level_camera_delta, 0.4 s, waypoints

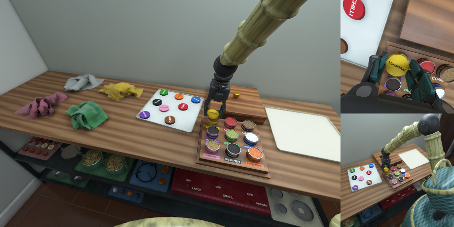R 206 466 547, -1 100 1, 97 1 -26, 56. Base. Head 1 41. Camera 1383, 0 66 75, 100 0 0

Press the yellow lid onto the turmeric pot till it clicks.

R508512496499497499490 B500500500
